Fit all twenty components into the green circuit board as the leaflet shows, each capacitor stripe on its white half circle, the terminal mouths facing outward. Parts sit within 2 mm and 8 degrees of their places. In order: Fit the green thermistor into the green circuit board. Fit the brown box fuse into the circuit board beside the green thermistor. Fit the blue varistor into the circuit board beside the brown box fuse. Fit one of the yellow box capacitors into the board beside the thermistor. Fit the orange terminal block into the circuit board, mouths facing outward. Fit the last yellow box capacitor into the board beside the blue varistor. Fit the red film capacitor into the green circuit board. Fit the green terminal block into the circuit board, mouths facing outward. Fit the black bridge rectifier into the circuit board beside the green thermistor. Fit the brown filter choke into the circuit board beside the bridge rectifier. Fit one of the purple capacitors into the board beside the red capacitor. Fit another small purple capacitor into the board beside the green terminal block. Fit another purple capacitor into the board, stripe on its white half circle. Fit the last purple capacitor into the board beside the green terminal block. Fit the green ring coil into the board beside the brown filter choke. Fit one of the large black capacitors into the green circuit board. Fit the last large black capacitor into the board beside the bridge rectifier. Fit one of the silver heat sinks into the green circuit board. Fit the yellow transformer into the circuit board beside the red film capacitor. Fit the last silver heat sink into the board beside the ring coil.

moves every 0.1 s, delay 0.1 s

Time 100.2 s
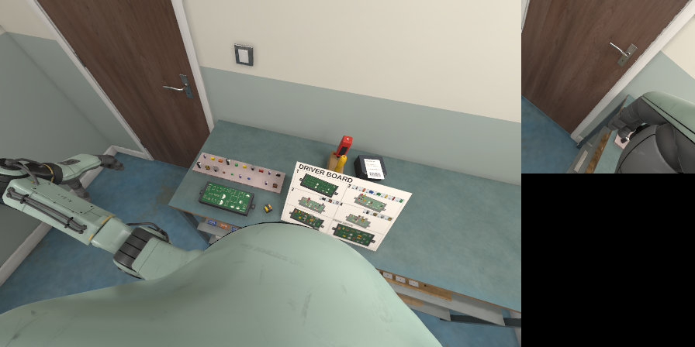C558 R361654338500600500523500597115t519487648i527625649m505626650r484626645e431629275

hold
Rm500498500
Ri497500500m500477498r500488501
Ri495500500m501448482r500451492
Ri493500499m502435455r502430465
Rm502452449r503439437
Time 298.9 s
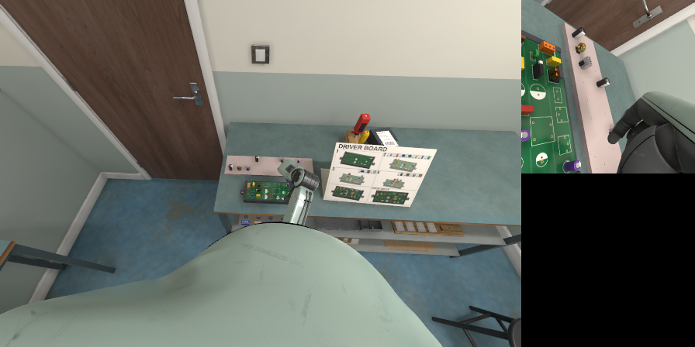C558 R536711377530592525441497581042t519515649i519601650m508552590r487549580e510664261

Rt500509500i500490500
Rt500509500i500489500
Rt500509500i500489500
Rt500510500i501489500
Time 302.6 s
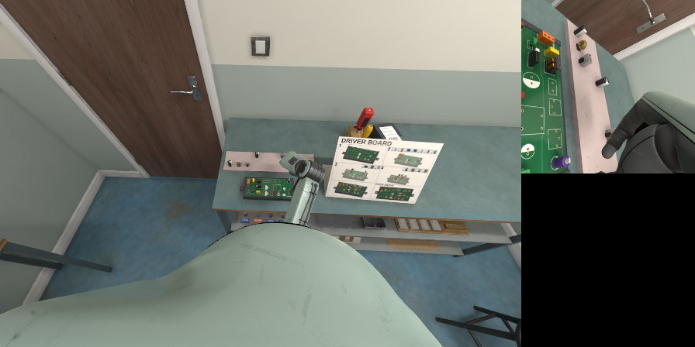C558 R540703385530590531434496575010t520536649i521576650m508552590r487548580e513663267

R519506542506483496500
R519505539506484496500
R516505535506485497500
R514505531505487498500
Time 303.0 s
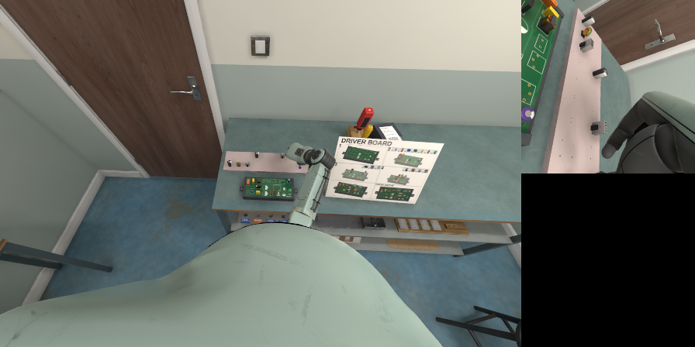C558 R546705400527587543419496558010t520536649i521577650m508552590r487548580e522656284

R513506527505489498500
R510507521504491499500
R507507514502494499500
R504504507501497499500
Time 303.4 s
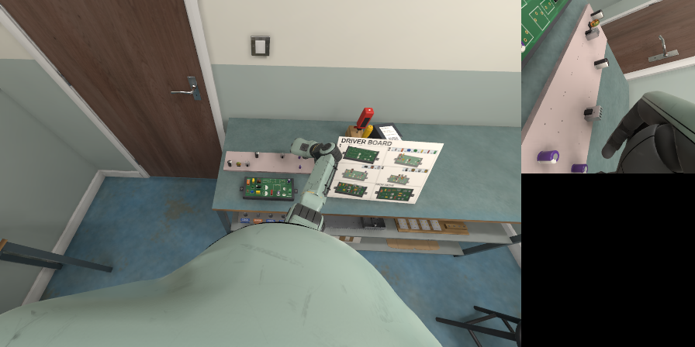C558 R552708414520582553409495542010t520536649i521577650m508552590r487548580e531646298

hold
hold
hold
R500501500
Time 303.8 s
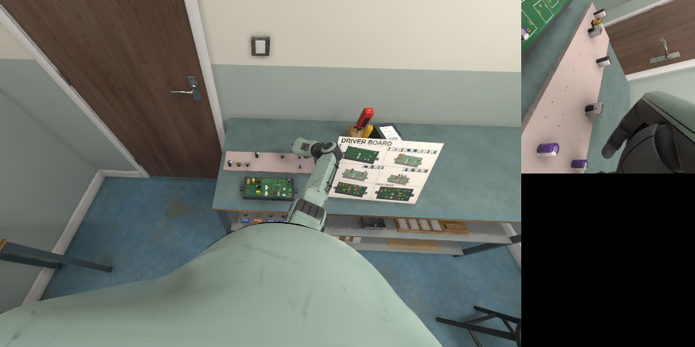C558 R553709415520582554409495541010t520536649i521577650m508552590r487548580e533643301

R500506500
R500511500501500500500
R499513499
R500513499
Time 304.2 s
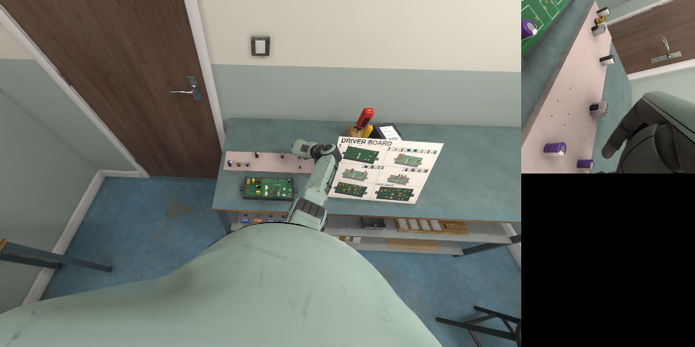C558 R553712415520582554409495541010t520536649i521577650m508552590r487548580e533643301

R500511500
R500508500
R500504500
hold
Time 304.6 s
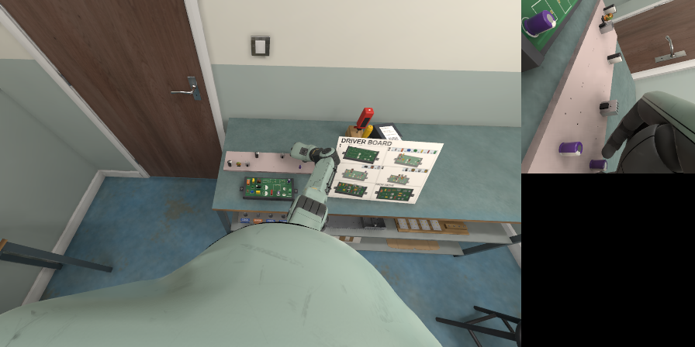C558 R553717415520581555409495541010t520536649i521577650m508552590r487548580e534641303

hold
Rt500503500i500499500
Rt500506500i500496501
hold
Rt499506500i500495500
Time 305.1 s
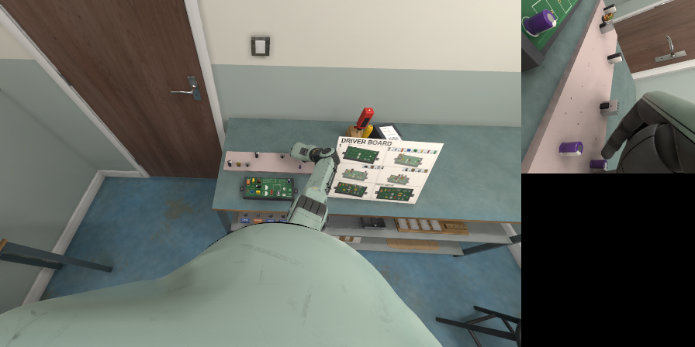C558 R553717415520581555409495541007t520538649i521576650m508552590r487548580e534641303

Rt500505500i501493500
Rt500505500i501493500
Rt501502499i501496499
Rt501507497i501493497m500500497r500500498
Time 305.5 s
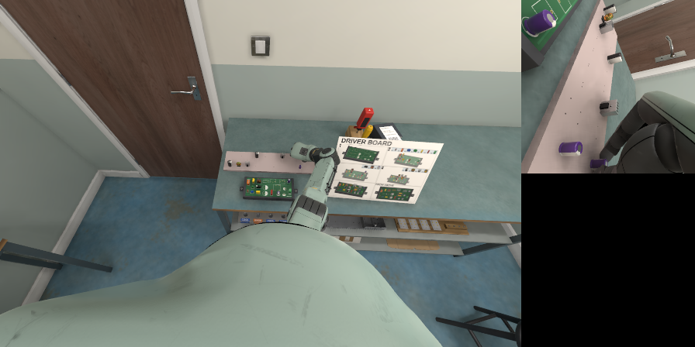C558 R553717415520581555409495541000t519542650i521571652m508552590r487548580e534641303

Rt501510496i501491496m500499496r500500496
hold
Rt501510497i502490497m500500496r500500496
Rm500500496r500500497
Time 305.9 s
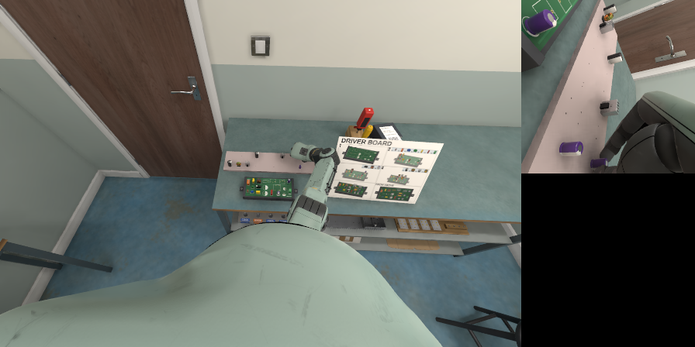C558 R553717415520581555409495541000t520543648i521570650m508552586r487549576e534641303

Rm500500496r500500497
R500499500m500500496r500500497
R500493500
R499487499500501500500m500500496r500501497
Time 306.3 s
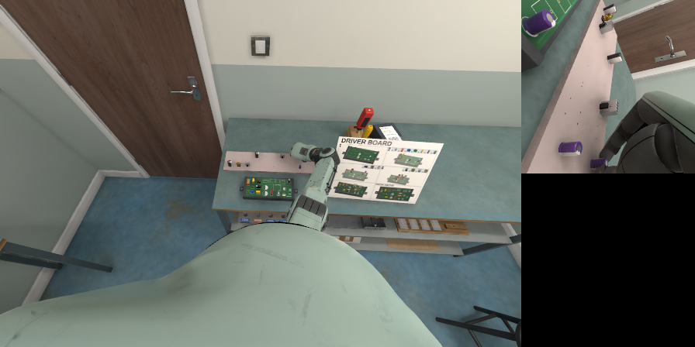C558 R553716415520582554409495541000t520543648i522570651m508552581r487549572e534641303

R497483495500504500500
R495483491500507501500m500501497r500501497
R494483488500510500500
R492487484500513500500m500501498r500501498
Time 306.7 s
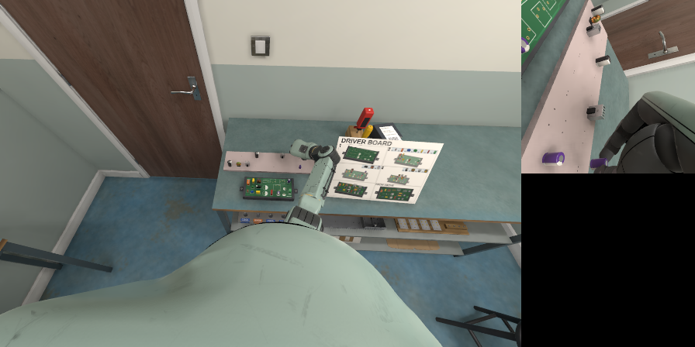C558 R551709412523582553412494548000t520543648i522570651m508553577r487550569e530647297

R489491481501516501500
R488494479501519501500
R487496476501521500500m500501499r499501499
R486498474501522500500
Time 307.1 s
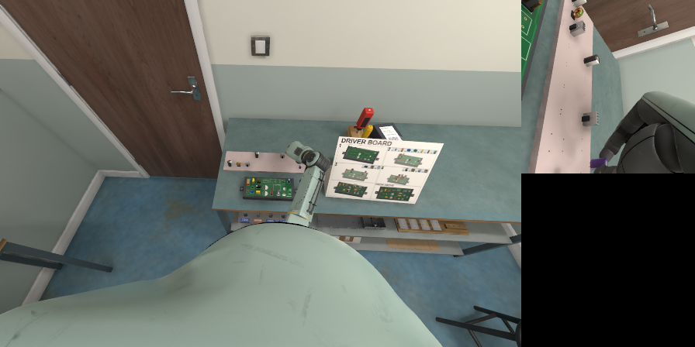C558 R547705403535582545428493569000t520543648i522570650m508553576r487551568e520657282

R486499474501522500500
R487500476501521500500
R488500477501520500500
R488500478501520500500
